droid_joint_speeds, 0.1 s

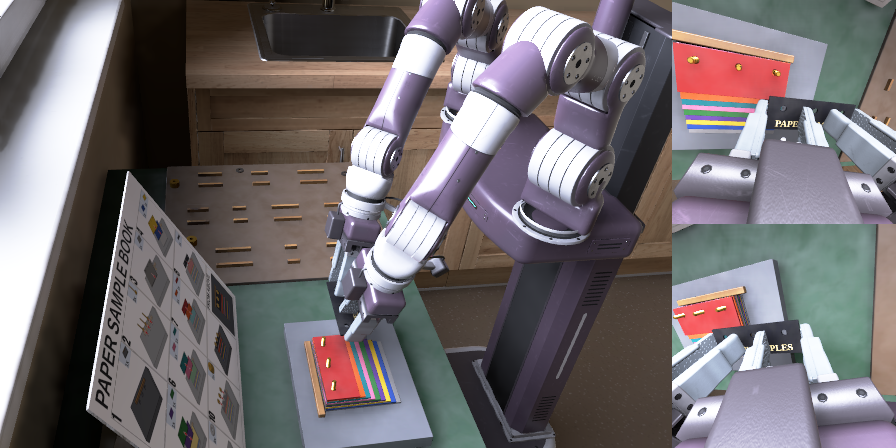R joints -48 39 17 81 1 25 49, 416 208 890, 20 24 -95, 0 -97 -24, 38. L joints 28 4 55 87 34 35 -54, 416 296 890, 22 -25 -94, 0 -97 25, 38. Torso joints 668. Base. Camera 623 941 1555, -20 -79 -59, -98 19 8

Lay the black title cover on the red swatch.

[-0.35, 0.50, -0.26, -0.66, -0.24, 0.43, 0.54, 0.61, 0.55, 0.26, -0.15, -0.29, -0.21, 0.32, -0.29, 0.61, 0.000, 0.000, 0.000, 0.00]
